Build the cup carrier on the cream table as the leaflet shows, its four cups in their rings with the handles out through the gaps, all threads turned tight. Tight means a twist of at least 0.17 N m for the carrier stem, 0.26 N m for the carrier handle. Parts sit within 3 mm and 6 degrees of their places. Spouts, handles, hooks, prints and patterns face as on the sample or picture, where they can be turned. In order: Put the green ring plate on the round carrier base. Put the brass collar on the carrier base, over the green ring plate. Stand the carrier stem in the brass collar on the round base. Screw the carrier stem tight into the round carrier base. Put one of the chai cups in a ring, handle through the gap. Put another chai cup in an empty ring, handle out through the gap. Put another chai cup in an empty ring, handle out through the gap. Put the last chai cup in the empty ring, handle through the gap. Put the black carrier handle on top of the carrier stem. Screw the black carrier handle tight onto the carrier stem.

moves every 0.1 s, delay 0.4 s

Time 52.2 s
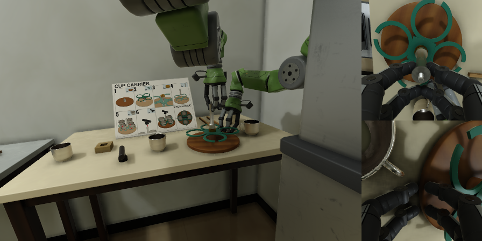C515 R554565434466589469436454439008t518488646i518512647m482511647r482489647e596505379 L538534415500600500483500599009t518512646i518486646m482495645r482504645e514484343

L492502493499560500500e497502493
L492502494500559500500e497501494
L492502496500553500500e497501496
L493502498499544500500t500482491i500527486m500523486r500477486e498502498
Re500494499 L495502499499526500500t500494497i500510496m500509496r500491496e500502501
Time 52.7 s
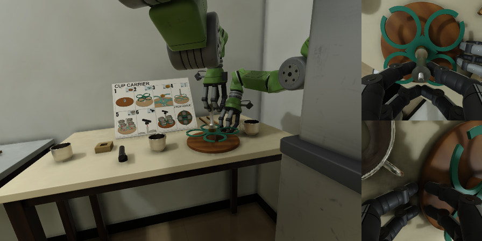C515 R554565434466589469436454439008t518488646i518512647m482511646r482489647e596506379 L536534410500600500584500554009t518512646i518486646m482495645r482504645e513486338

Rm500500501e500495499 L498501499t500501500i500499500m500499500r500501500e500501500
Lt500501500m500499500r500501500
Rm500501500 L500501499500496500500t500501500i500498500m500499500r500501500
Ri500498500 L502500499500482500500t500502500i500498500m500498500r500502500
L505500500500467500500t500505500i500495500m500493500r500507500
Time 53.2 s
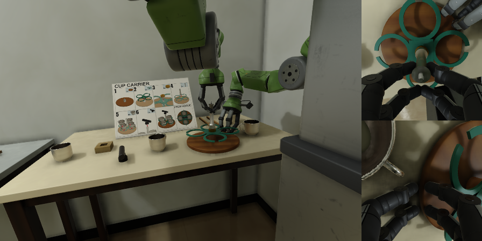C515 R554565434467589469436454439007t518488646i518512647m482511646r482489647e596504379 L533534410500600500599500486011t518513646i518486646m482494645r482505646e512486337

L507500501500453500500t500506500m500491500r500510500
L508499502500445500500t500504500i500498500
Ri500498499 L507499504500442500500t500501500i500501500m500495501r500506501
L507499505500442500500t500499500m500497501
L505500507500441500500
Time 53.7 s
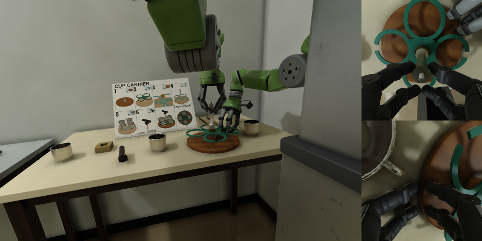C515 R554565434466589469436454439008t518488646i518512647m482511646r482489647e596504379 L534534410500600500598500518020t518517646i518481646m482489646r482510646e513489338

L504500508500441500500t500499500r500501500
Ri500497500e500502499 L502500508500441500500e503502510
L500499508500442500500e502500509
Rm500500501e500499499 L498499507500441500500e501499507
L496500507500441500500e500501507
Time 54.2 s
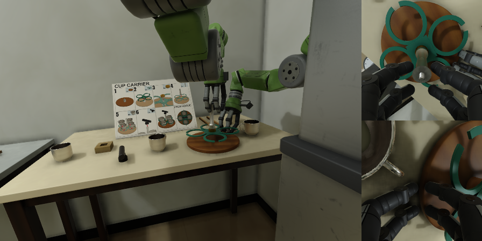C515 R554565434466589469436454439008t518488646i518512646m482512646r482489647e596504379 L537534412500600500544500590022t518519646i518481646m482482647r482518647e514493342

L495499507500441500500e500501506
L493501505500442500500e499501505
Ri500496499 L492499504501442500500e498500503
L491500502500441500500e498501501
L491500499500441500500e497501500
